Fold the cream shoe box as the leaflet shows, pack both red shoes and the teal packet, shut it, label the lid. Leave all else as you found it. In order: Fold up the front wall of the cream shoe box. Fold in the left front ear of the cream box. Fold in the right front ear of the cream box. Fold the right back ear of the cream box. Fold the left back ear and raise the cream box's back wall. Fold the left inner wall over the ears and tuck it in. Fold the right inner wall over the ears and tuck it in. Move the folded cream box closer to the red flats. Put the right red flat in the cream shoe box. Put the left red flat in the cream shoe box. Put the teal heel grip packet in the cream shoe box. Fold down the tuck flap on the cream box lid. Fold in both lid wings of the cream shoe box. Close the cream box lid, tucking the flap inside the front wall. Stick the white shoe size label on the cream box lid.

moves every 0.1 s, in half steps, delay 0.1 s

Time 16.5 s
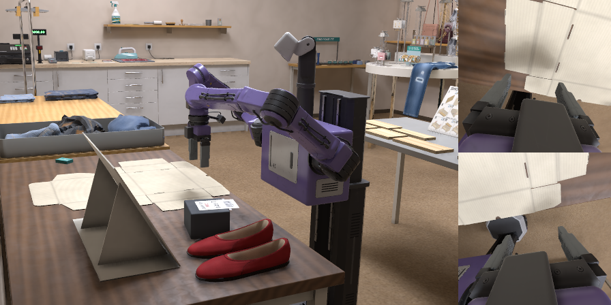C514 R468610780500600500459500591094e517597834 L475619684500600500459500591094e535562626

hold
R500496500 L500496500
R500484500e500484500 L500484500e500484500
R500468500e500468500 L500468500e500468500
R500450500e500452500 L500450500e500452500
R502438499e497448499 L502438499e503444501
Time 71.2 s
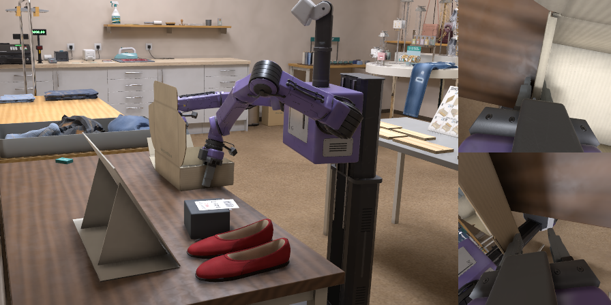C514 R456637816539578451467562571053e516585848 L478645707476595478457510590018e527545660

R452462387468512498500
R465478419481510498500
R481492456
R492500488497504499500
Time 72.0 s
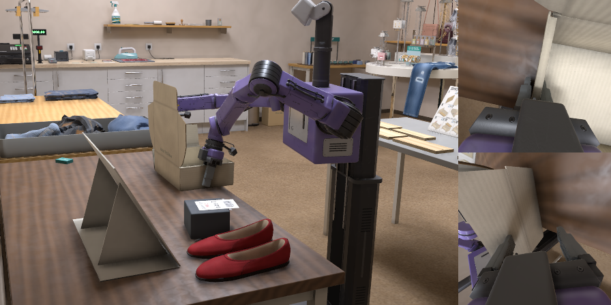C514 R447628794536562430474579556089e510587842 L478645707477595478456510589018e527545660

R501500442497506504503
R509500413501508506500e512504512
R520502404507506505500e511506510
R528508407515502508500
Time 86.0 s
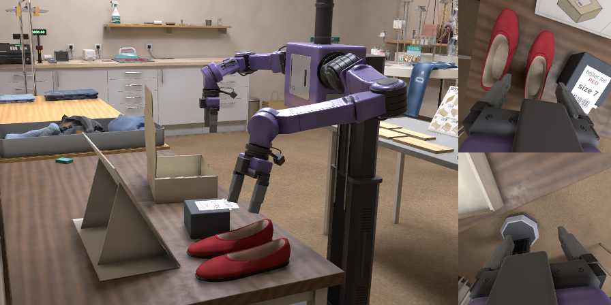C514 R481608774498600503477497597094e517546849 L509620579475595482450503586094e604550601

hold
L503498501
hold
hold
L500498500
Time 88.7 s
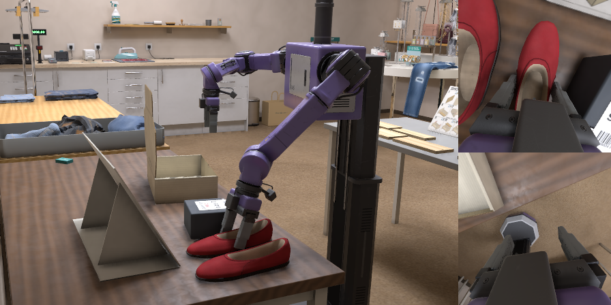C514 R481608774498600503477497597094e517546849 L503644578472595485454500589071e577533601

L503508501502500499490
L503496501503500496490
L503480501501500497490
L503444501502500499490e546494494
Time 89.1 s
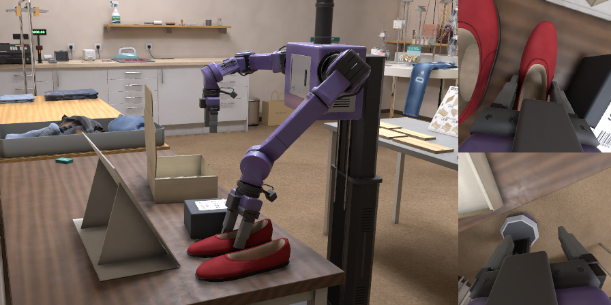C514 R481608774498600503477497597094e517546849 L503644578472595485454500589065e577533601

L501406502e572492492
L500382504e583500493
L496382515500504500500e576508497
L481398553500524500500e553512499
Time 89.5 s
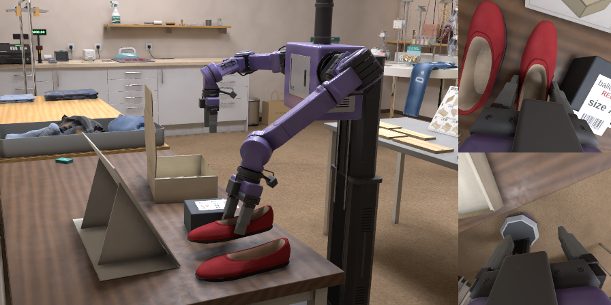C514 R481608774498600503477497597094e517546849 L503632578472595486454499589064e587532600

L467420598500548500500e527504500
L456446634500568500500e492484502
L453464651500576500500e464464504
L449478658500580500500e437452508
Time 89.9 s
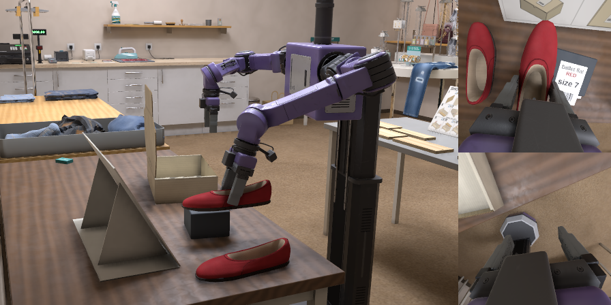C514 R481608774498600503477497597094e517546849 L499617591470595492474500597064e593533600

L448484660500582500500e424452512
L448486660500584500500e415458517
L448488660500584500500e407466523
L447490661501584502500e398474529
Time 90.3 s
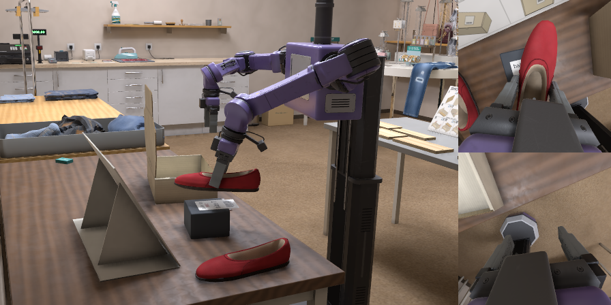C514 R481608774498600503477497597094e517546849 L490614618470595506522500598064e581524602

L444492660503582501500e391484537
L439496660503582501500e386496544
L436500657503582501500e381508553
L433506656501582502500e379520563
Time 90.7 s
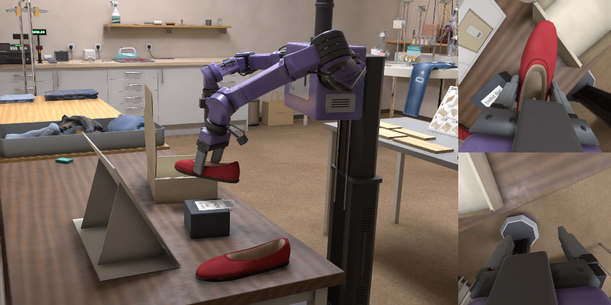C514 R481608774498600503477497597094e517546849 L481613645477595520565500576064e563521608

L431510655501580502500e380530573
L428512655501570502500e383538585
L425512654501556502500
L421514649501534502500
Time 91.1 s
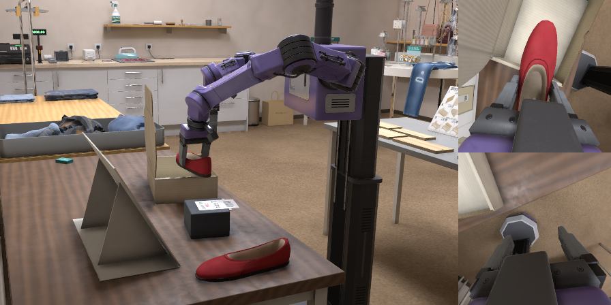C514 R481608774498600503477497597094e517546849 L471614667487595527590500543064e542525620

L418514644
L425514625
L436512602
L460508564
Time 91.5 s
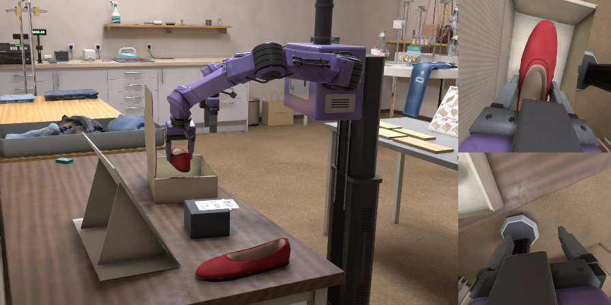C514 R481608774498600503477497597094e517546849 L456617695493595529597500524064e526531639

hold
L495500509503500501500
hold
hold
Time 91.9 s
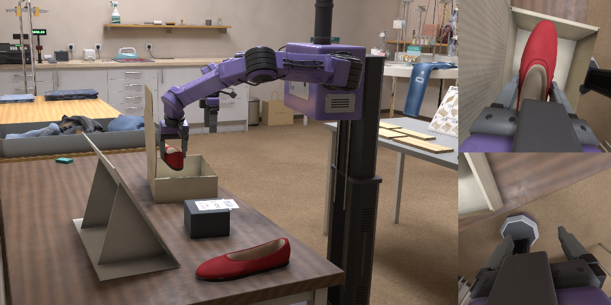C514 R481608774498600503477497597094e517546849 L451618703493595530597500524064e522534647

L488532497497502508500e498524501
L478566495495502513500
L477598493496502515500
L480606494497500512500
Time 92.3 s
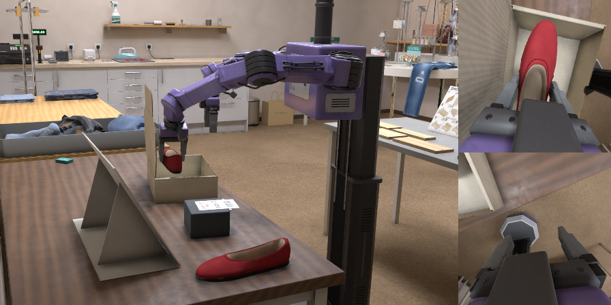C514 R481608774498600503477497597094e517545849 L450623703490595529597503523064e522537648

L489598496
L495578498
L500552500
L500530500
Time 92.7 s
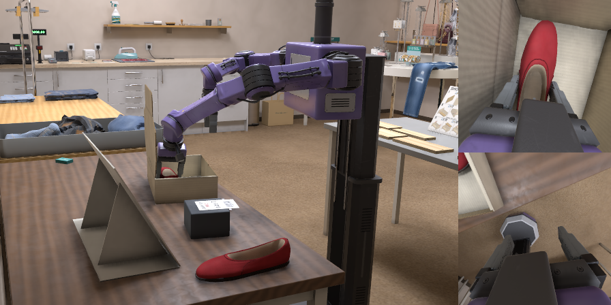C514 R481608774498600503477497597094e517545849 L447638702485595529597508523064e521548652

L502516499
L500508500500500500514
hold
hold
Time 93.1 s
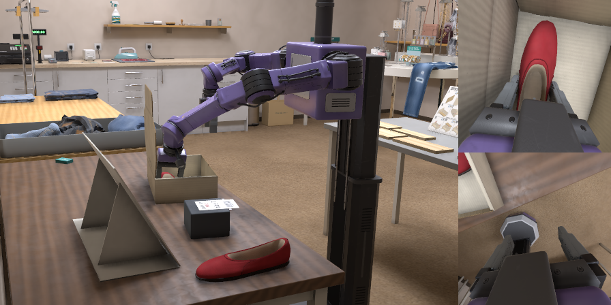C514 R482608774498600503477497597094e517545849 L447643702485595529597509523064e521550653

R500500500
L502498499
L504482500
L504462500
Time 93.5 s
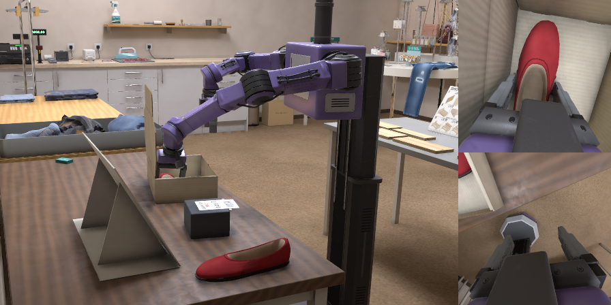C514 R481608774498600503477497597094e517545849 L447644702485595528597508523078e521551654

L504426500e504448471
L508398498
L518386487
L533390467500498500500
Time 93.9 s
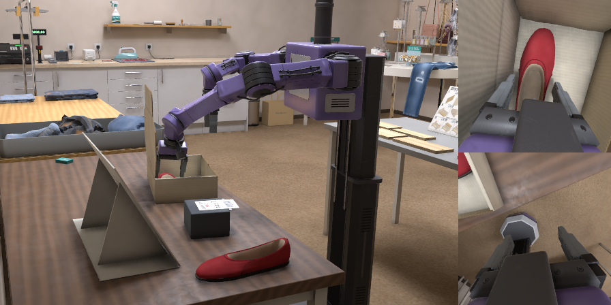C514 R481608774499600503477497597094e517546849 L448634702485595528597509523078e521543650

L549406432500492500500
L565424400502482499500e567420399
L576448372504468498500e586434388
L581470359503456496516e594446395
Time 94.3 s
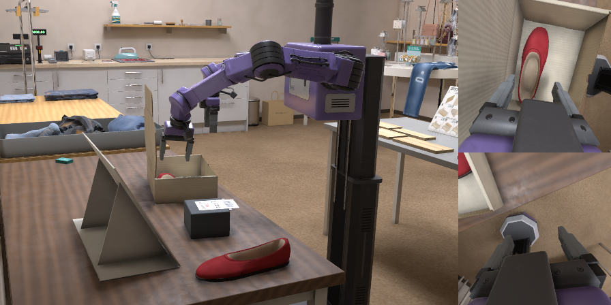C514 R481608774498600503477497597094e517546849 L455617693483595527596510527078e528528637

L583486354503448496500e603454404
L582494352503444496500e606462416
L582498352503444496500e611474422
L579498351503444496500e615484429
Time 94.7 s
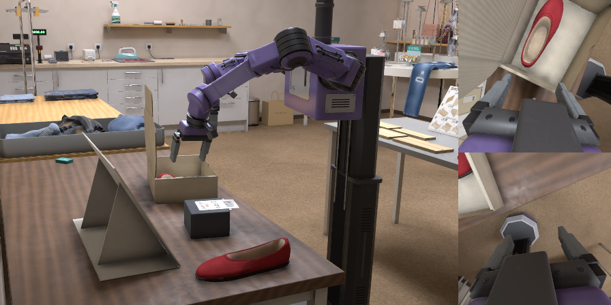C514 R481608774498600503477497597094e517546849 L467613671477594524587509549094e545519620

L576500348503444496500e616496437
L572500345503444496500e618504445
L568502345503444496500e617516453
L565504344503444496500e612530460
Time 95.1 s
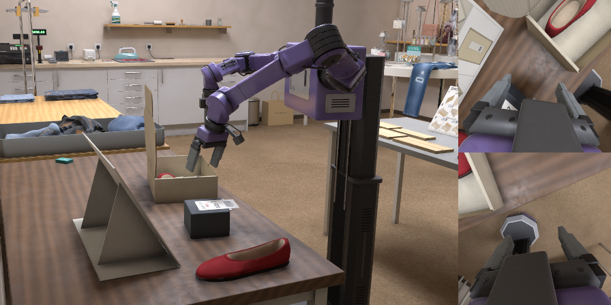C514 R482608774498600503477497597094e517546849 L481612642470594517563506577094e565517608

L561504342503444496500
L561506340503444496500
L558504339501442497500
L560506338501442497500e591568487
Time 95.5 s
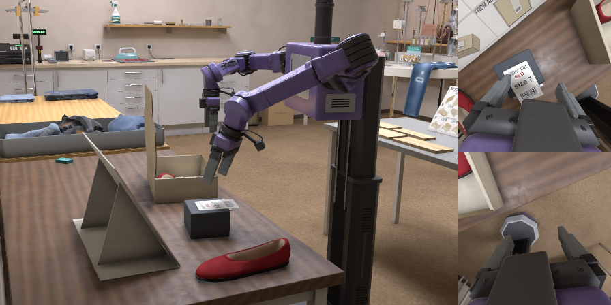C514 R481608774498600503477497597094e517546849 L491612616467594509535503594094e584523602

L559506341501444497500e568550494
L560508343503444496500e537500502
L559508341503444496500e498446510
L560508338503442496500e475430512
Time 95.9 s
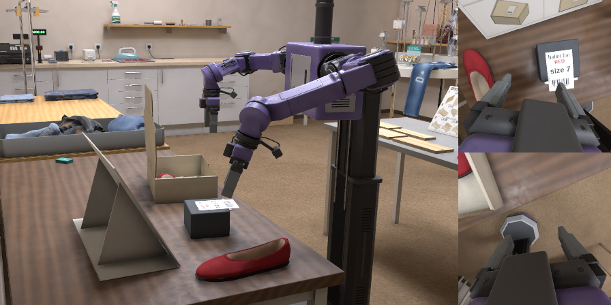C514 R482608774498600503477497597094e517546849 L501613589467594500502501600094e596531600

L558516339501442497500e468458507
L553530348499446498500
L543548373499458498500
L534558404500472500500
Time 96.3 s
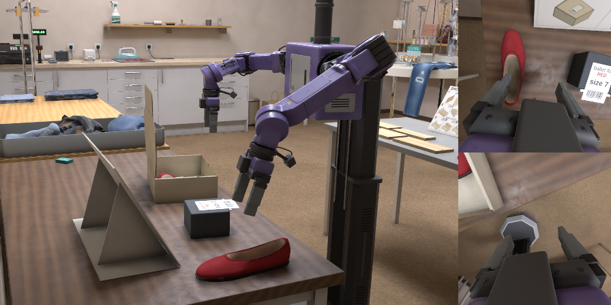C514 R481608774498600503477497597094e517546849 L510616562470595491469500595094e592524601

L521546443
hold
hold
hold
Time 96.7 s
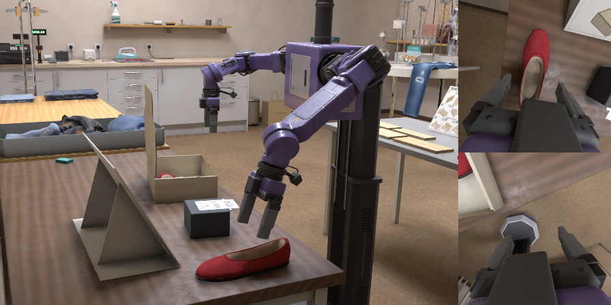C514 R481608774498600503477497597094e517546849 L515624549472595488458499591094e589530600

hold
L493522495499500498500
L487544491499502498500
L481560487499504498500
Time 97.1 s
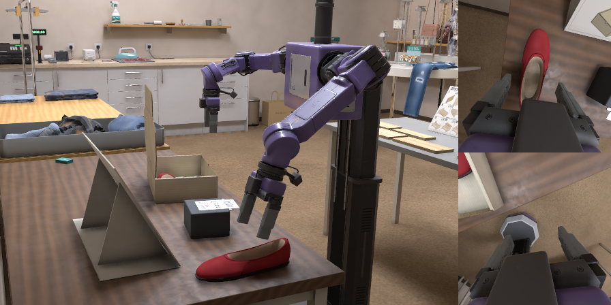C514 R482608774498600503477497597094e517546849 L515624549471595487458500591094e588530600

L479566488
L483574493
L492582497
L499570498
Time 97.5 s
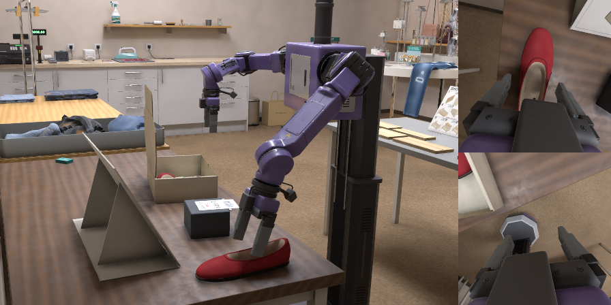C514 R481608774498600503477497597094e517546849 L512634547472595487459500591094e578535600

L500550500500500500460
L500524500500500500460
L501510502500500500460
L503506501500500500490
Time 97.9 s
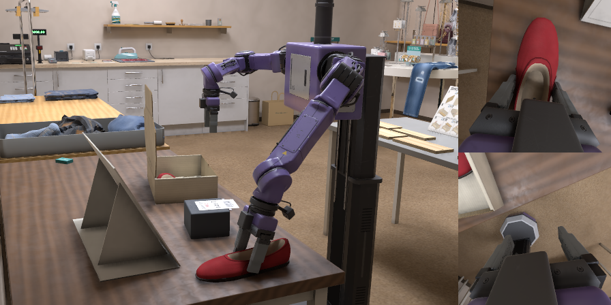C514 R481608774498600503477497597094e517546849 L511645547472595487459500591074e573541601

L502502499500500500490
L502492499502500499490
L502476499502500499490
L500440500500500500490
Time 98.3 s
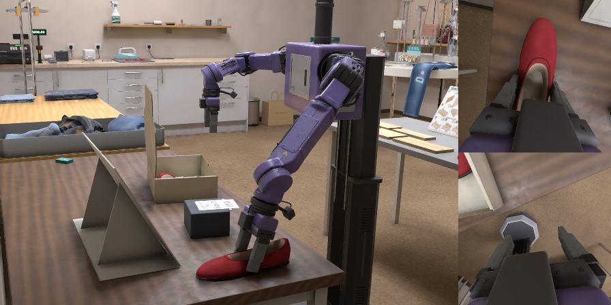C514 R482608774498600503477497597094e517546849 L511645547472595487459500591067e573541601

L499404503500500500490
L498382505500500500490e558442496
L497380517500504500500e563450496
L485400556500516500500e564460498
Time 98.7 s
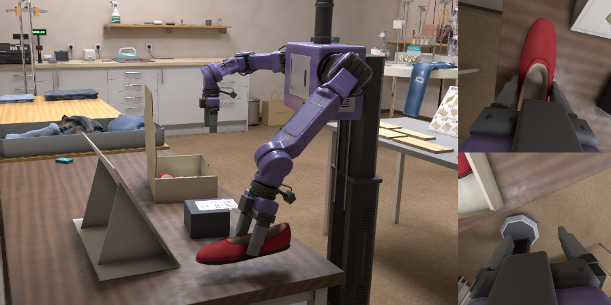C514 R481608774498600503477497597094e517546849 L511632547472595487459500591064e579534600

L469422602500532500500e556464502
L458450638500548500500e541476502
L453468656500560500500e526482503
L452484663502566499500e505488502
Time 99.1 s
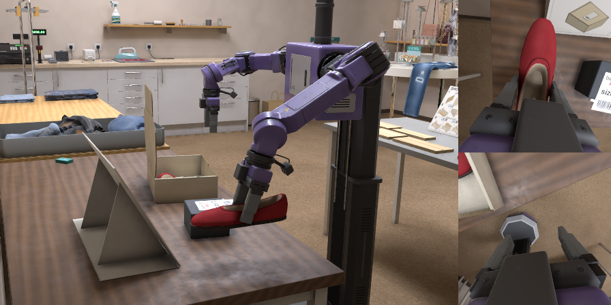C514 R482608774498600503477497597094e517546849 L507617560470595491473500596064e589527601

L451488666502566499500e486486502
L451492666502566499500e473484504
L452490663500568500500e461482506
L453490665500568500500e447478510
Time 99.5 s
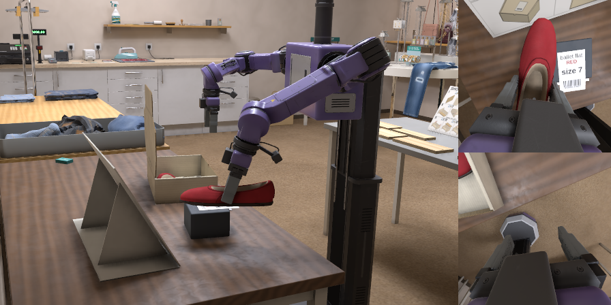C514 R481608774498600503477497597094e517546849 L499615588470595503511500599064e588524601

L451490666500568500500e435476513
L452492667503568501500
L452492667503568501500
L456494668503568501500
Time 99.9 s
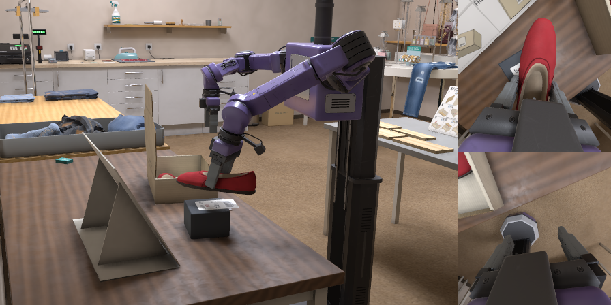C514 R481608774498600503477497597094e517546849 L490614615474595514549501587064e578520603

L461496668502566499500e407490533
L468498669502566499500
L473502670503568501500
L480506671503568501500
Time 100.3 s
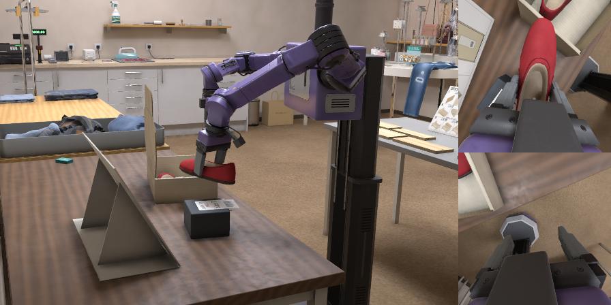C514 R481608774498600503477497597094e517546849 L484613640481595523575500566064e562517609

L486510673503564501500
L483512672501548502500e403508571
L478514671501530502500
L463516667
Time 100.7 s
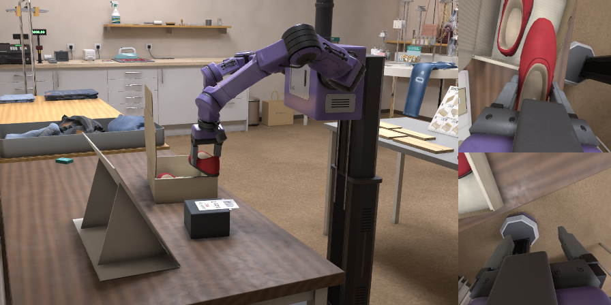C514 R481608774498600503477497597094e517546849 L480615672492595529596499529064e546518619

L449518658
L442516637
L445514607
L461508567
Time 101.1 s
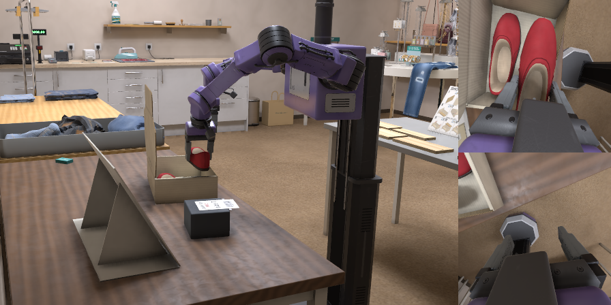C514 R481608774498600503477497597094e517546849 L474618696493595529597500524064e530520637

hold
hold
hold
hold
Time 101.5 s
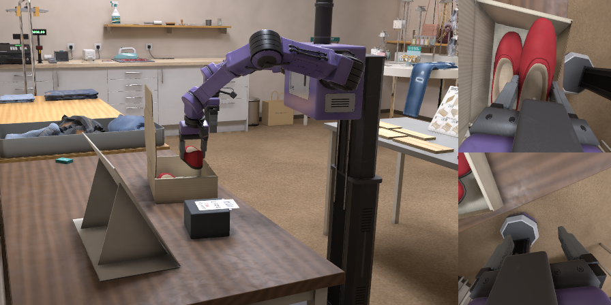C514 R481608774498600503477497597094e517546849 L468619707493595530597500524064e526522644

L497530512502502499500e490528507
L493562523e479552521
L495594522e475568527
L497604512e479572526
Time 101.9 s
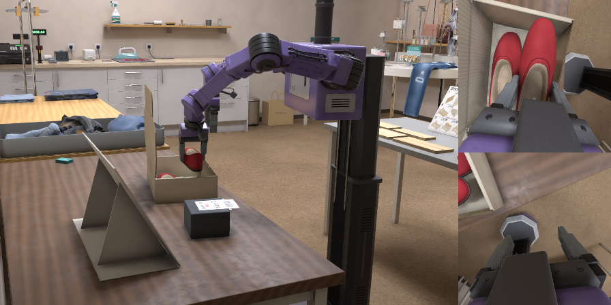C514 R482608774498600503477497597094e517546849 L468623708494595530597499523064e524526645

L499594503
L500576500
L500550500
L503532501
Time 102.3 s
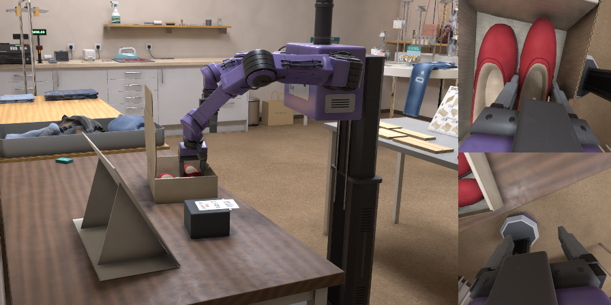C514 R481608774498600503477497597094e517546849 L467640710494595530597499523064e521537649

hold
L499506498500500500512
hold
hold
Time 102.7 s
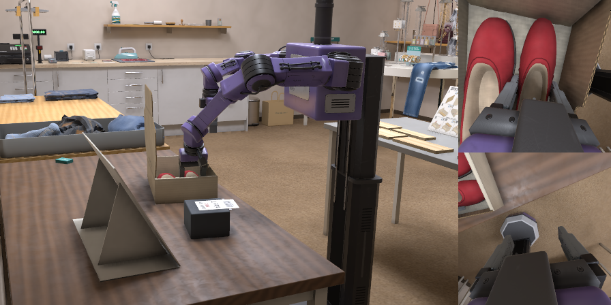C514 R481608774498600503477497597094e517546849 L467644710493595530597499523064e521540650

hold
hold
hold
L502498499
L503484501
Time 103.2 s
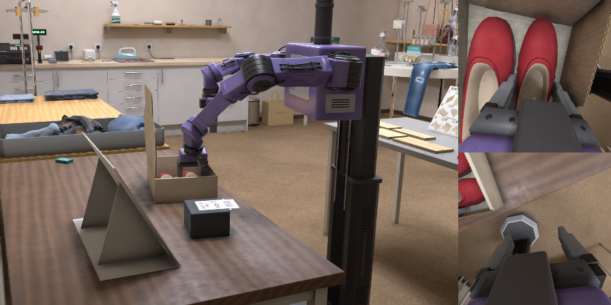C514 R481608774498600503477497597094e517546849 L467644710494595531597499523076e521540650

L504462500
L505426502
L509400500
L509396487
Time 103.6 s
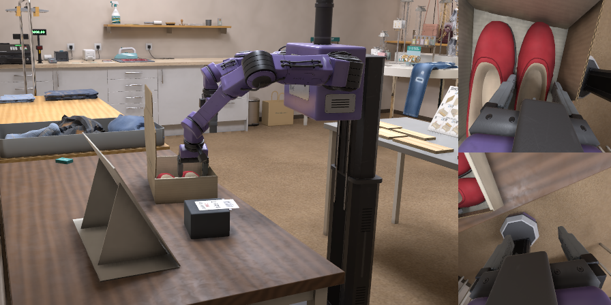C514 R481608774498600503477497597094e517546849 L468639710493595530597499523076e522536649

L513408467e528438457
L520418446499494498500e539442443
L530424428498484496500
L546436416494458492500
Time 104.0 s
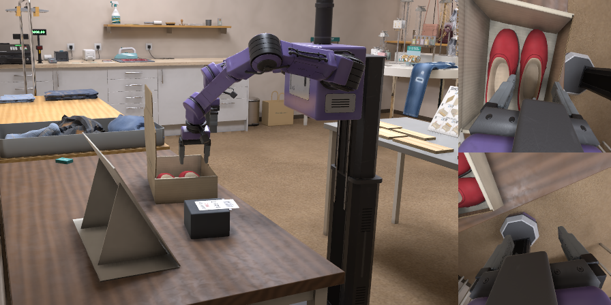C514 R481608774498600503477497597094e517546849 L470622706493595530597500524076e526524643

L559452410491434486518
L570470406490418483500
L576482404489412481500
L578488403489410481500e557420504
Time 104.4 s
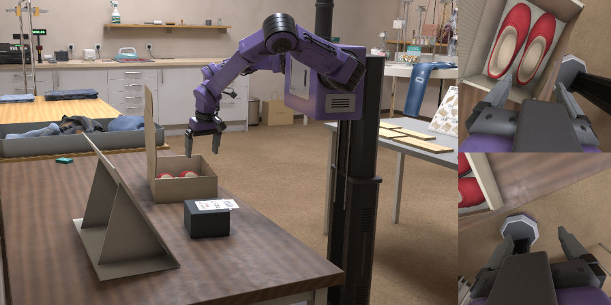C514 R481608774498600503477497597094e517546849 L478613691490597524585496553094e536509636

L579490402489410481500e554426510
L579492402489410481500
L579490402489410481500
L579492402489410481500
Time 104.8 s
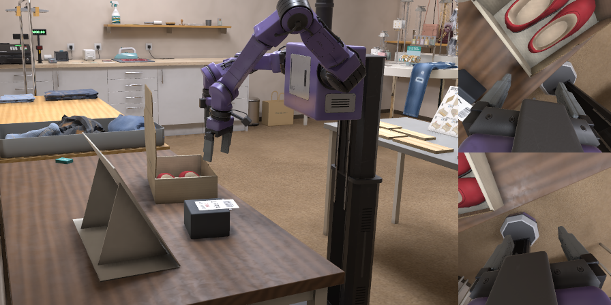C514 R481608774498600503477497597094e517546849 L491611675490599513546493589094e546495637

L578490405489410481500
L570492415490420483500
L556494431491436486500
L534496455494460492500
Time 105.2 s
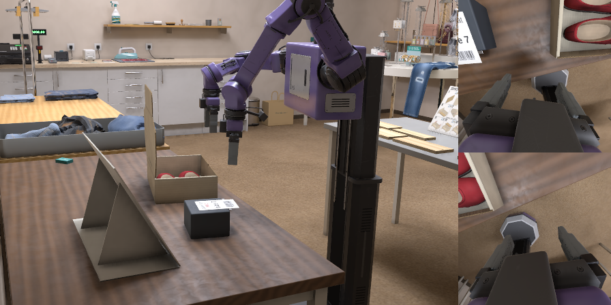C514 R481608774498600503477497597094e517546849 L505609659497600503495497600094e553486641

hold
hold
L501500497499498498500
hold
